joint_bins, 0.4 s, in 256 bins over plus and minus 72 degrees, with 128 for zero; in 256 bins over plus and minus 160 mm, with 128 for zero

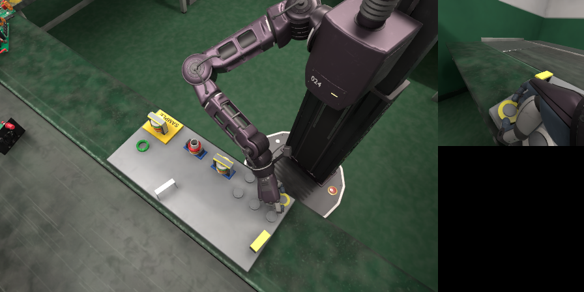R joints 67 27 -105 113 39 -31 76, 347 118 773, -37 40 -84, 74 67 0, 22, tips 14 15 91, 14 62 92, 5 36 62, -8 34 56, -18 33 50. Torso joints 598. Base. Camera 675 208 1617, -31 -37 -87, -76 65 0

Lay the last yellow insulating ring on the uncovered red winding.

128 128 128 128 128 128 128 21 128 131 127 128 126 127 128 128 124 128 128 125 128 128 125 128 128 128 128
